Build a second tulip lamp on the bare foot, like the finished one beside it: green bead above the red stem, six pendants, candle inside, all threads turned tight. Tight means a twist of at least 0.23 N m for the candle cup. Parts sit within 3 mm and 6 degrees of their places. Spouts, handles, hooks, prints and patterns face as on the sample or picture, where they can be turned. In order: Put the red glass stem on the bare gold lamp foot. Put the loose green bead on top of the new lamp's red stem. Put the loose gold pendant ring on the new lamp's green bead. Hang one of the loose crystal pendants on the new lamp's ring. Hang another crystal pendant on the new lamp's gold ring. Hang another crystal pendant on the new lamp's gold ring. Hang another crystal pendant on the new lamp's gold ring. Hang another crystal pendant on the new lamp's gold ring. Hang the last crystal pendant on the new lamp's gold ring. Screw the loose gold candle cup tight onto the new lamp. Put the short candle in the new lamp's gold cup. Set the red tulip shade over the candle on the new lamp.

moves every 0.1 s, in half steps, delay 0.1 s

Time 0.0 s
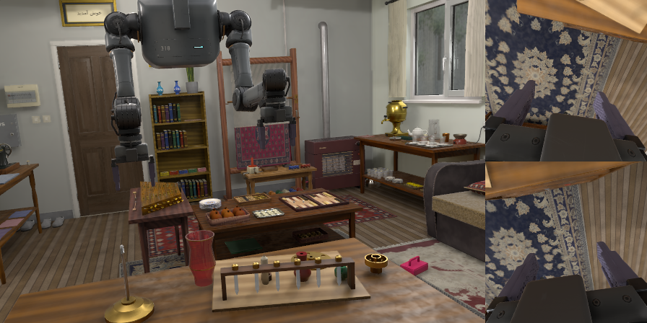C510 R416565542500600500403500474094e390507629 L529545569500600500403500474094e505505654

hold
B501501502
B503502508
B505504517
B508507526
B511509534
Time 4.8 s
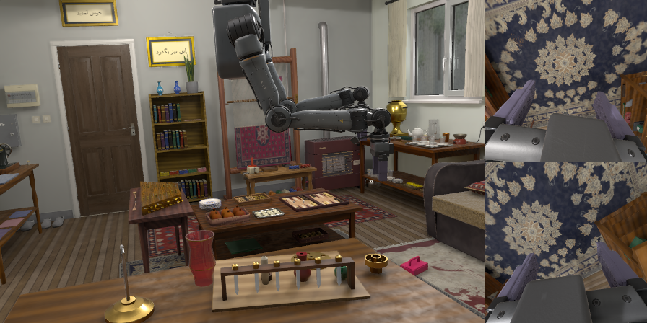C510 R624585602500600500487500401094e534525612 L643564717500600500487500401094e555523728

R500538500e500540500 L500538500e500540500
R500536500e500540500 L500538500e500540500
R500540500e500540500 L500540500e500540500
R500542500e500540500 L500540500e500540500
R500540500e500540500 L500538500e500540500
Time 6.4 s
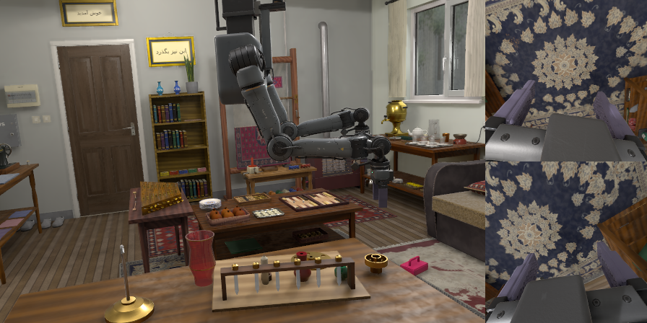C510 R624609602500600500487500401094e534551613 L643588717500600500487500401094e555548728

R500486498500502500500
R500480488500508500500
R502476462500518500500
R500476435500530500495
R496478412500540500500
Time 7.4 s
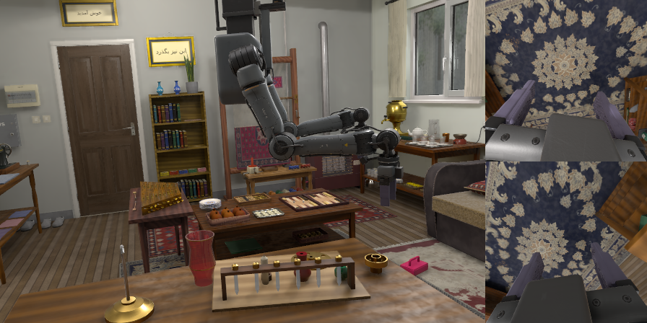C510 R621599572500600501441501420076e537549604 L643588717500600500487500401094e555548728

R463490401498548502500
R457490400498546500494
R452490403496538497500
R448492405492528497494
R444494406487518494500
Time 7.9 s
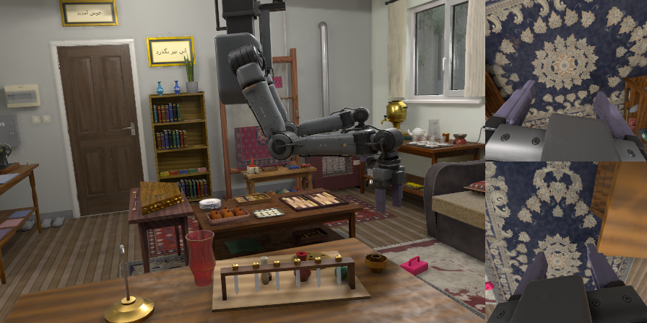C510 R611596544501600499412500452064e536547594 L643588717500600500487500401094e555548728

R440492408481510493493
R433494413481508493500
R430494416481508493494
R428494420481506493500
R423494423481506493496
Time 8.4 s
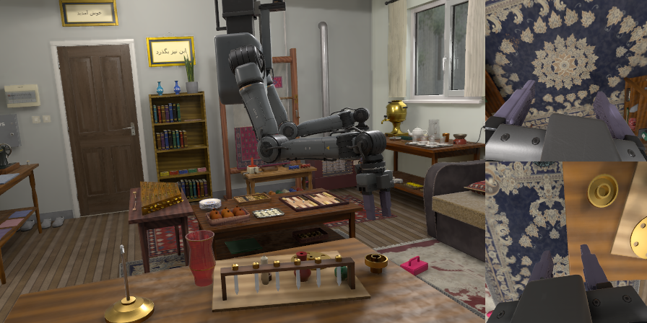C510 R594594518507598483407500463045e526549590 L643588717500600500487500401094e555548728

R416496426481508495500
R414498432481508495500
R411498437481508495500
R408500443481508495500
R405500447481508495500
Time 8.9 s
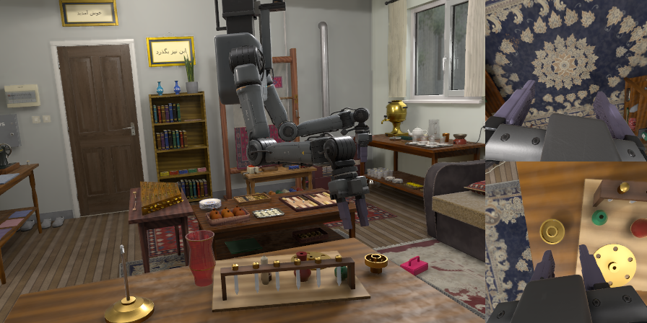C510 R571593498511593466405500470041e516551592 L643588717500600500487500401094e555548728

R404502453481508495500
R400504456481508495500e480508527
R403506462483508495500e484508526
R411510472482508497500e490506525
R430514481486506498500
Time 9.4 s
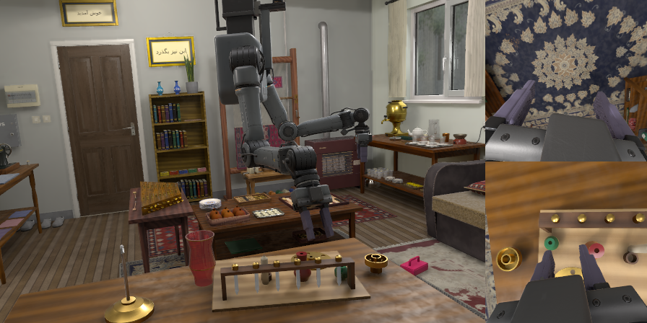C510 R544594485512585449403501477041e511554599 L642588717500600500487500401094e555548728

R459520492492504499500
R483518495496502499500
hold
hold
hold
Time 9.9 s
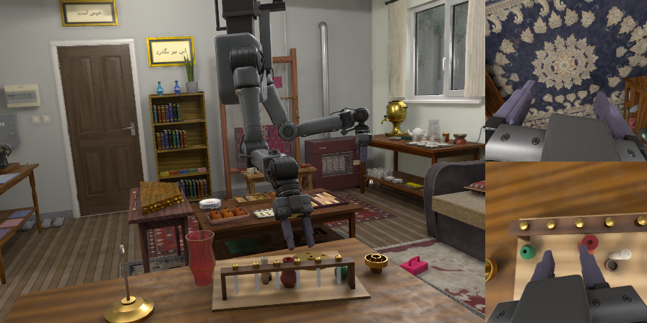C510 R534598482512581443402500480041e511554603 L643588717500600500487500401094e555548728

R500492500498500500500
R497484495496502499500
R480480485492504499500
R466480474490506498500
R456494469488508498500
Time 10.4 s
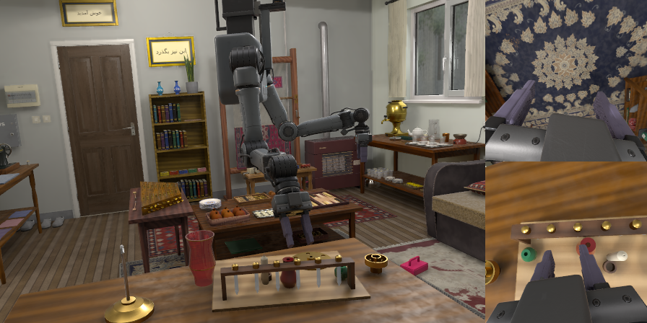C510 R532595481511579440402500482041e510554603 L643588717500600500487500401094e555548728

R460512471486508498500
R476520484490506500500
R491518494
R498510498498502500500
hold
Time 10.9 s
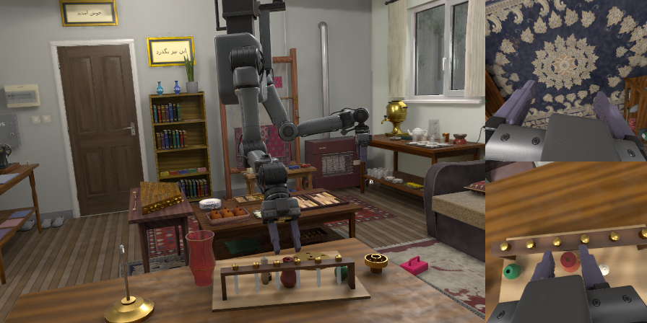C510 R524597475508573432401499487041e509554602 L643588717500600500487500401094e555548728

hold
hold
R502510500
R502522502
R502526502
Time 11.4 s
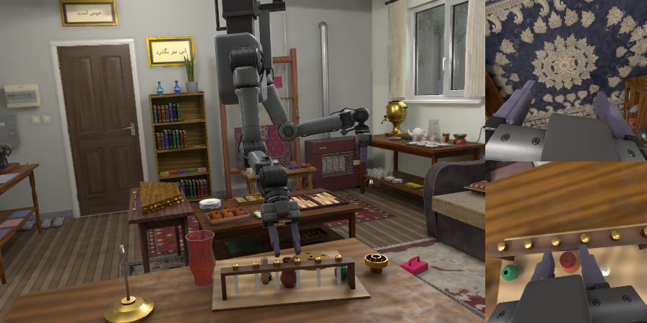C510 R524599475508573432401500488041e509554602 L643588717500600500487500401094e555548728

R500526502
R500514500
hold
R500500500
R500500500502500500477
hold
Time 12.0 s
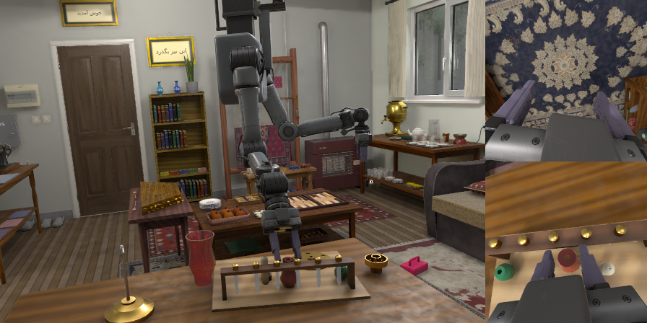C510 R524603475508573432401500488041e509554602 L643588717500600500487500401094e555548728

hold
hold
hold
hold
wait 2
R500488502
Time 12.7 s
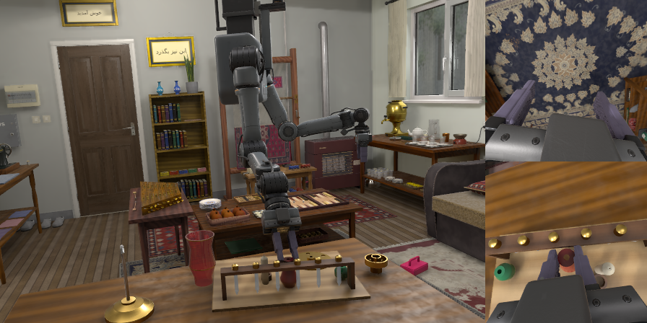C510 R524603475508573433401500488026e509554602 L643588717500600500487500401094e555548728

R497470506
R492444511
R483422516 L500500500
R465410515
R450408508
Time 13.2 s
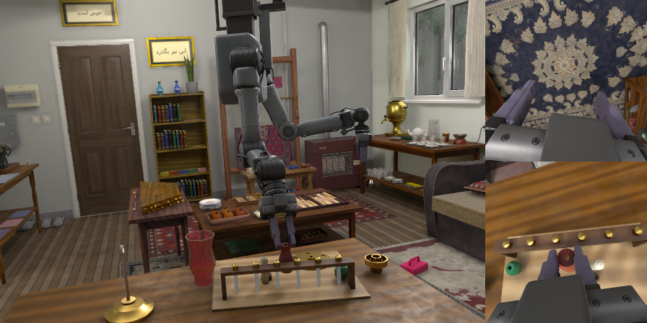C510 R523592477508574433401500488026e508555604 L643588717500600500487500401094e555548728

R435414500498508500500
R422420494498516500500
R411432488500520500500
R403440483500522500500
R400448478500522500500
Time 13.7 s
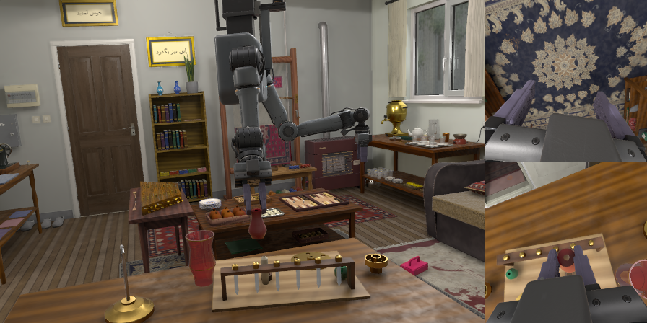C510 R504569477502573432400500498026e508554601 L643588717500600500487500401094e555548728

R398456478500524500500
R397464476500524500500
R395470473500522500500
R393476471500522500500
R393480471500520502500
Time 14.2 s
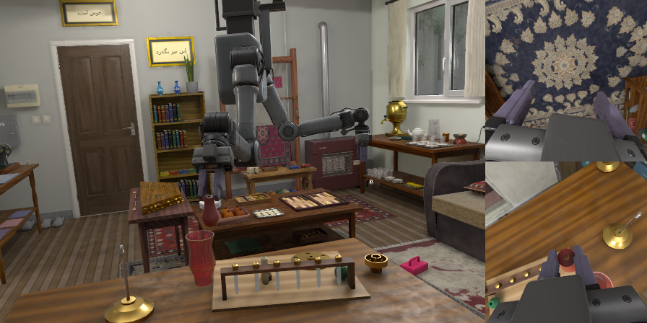C510 R476558471487574433402500519026e501551589 L643588717500600500487500401094e555548728

R393486471500512502500
R397490470
R397496470
R397502470
R405512473
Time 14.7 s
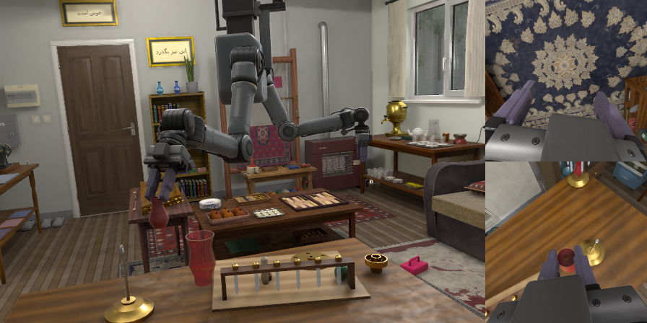C510 R447555462481574435404500528026e494544575 L643588717500600500487500401094e555548728

R419518477
R447522488
R474520496
R492514501
hold
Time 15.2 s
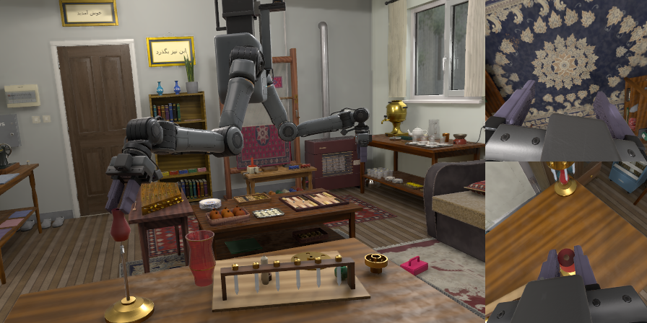C510 R428560456481573435404500528026e486537567 L642588717500600500487500401094e555548728

hold
hold
R500506502
R500512502
R502516502
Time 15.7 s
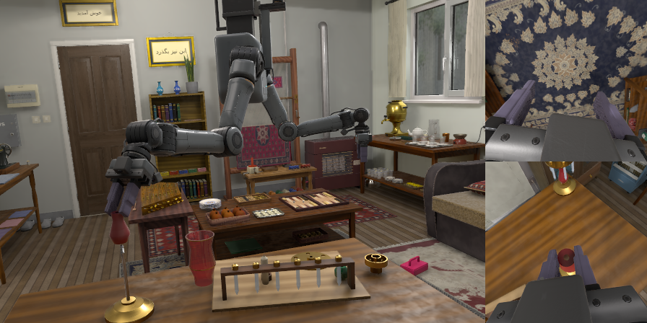C510 R428561457481573435404500528026e486537568 L643588717500600500487500401094e555548728

R502516500
R500518498
R500520500
R500520500
R500520500
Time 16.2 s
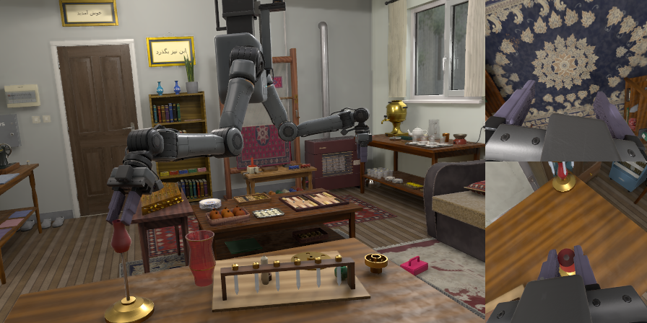C510 R428566457481573435404500528026e486538569 L643588717500600500487500401094e555548728

hold
hold
R500498500
hold
R500502500
R500510500
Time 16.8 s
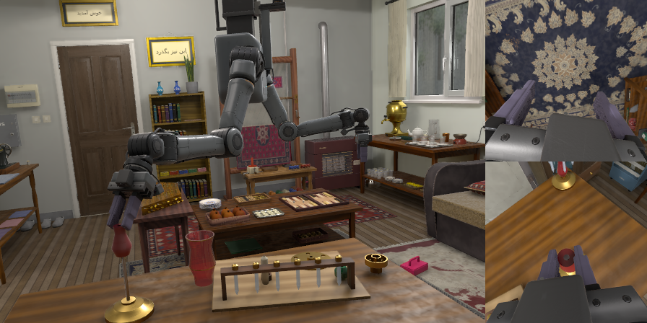C510 R428569457481573435404500528026e486538569 L643588717500600500487500401094e555548728

R500520500
R500540500
R500558500
R500570500
R500572500
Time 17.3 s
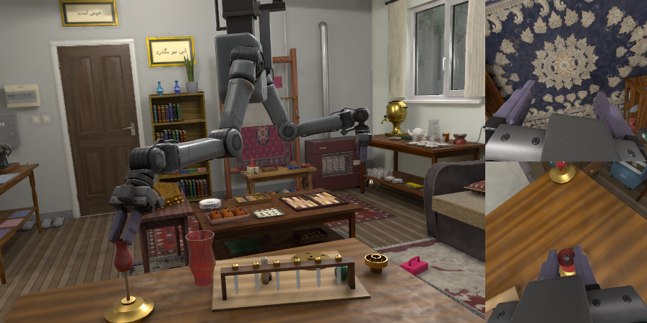C510 R428579457481573435404500528026e485539570 L643588717500600500487500401094e555548728

R500568500
R500562500
R500546500
R500528500
hold
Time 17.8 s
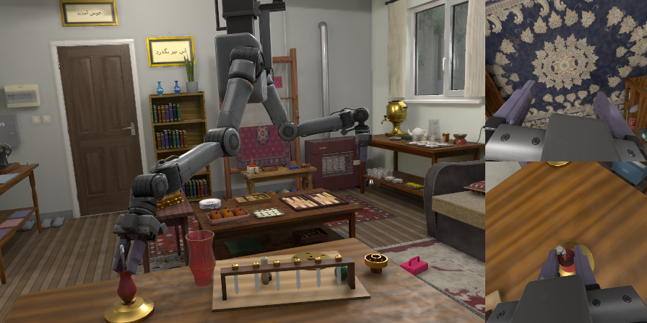C510 R428596457481573435404500528026e483538569 L643588717500600500487500401094e555548728

R500502500
hold
hold
R500502502500500500513
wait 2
R500500500
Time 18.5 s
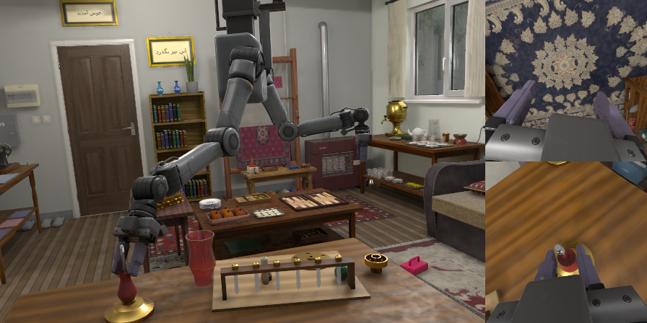C510 R428597457481573435404500528039e483538569 L643588717500600500487500401094e555548728

hold
hold
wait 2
R500486500
R502470500
R504446501502498498500
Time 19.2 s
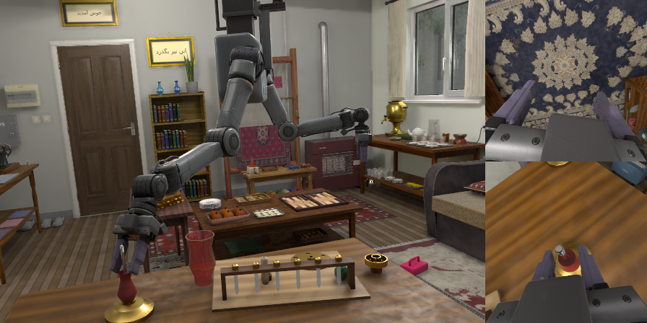C510 R428594457481573435404500528039e483538570 L643588717500600500487500401094e555548728

R510426502504496499500
R520408501504494499500
R534406503504494499503
R553412508504494499500
R569424511504494499500
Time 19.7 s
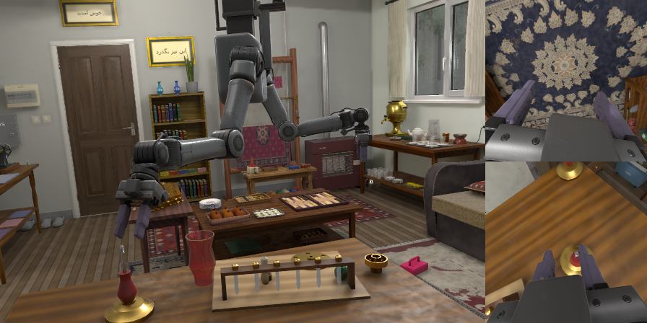C510 R434572458484576436403500524039e487540571 L642588717500600500487500401094e555548728

R585444513504494499500
R597460513504494499500
R605478516504494499500
R607494517504494499500
R607506517506494499500
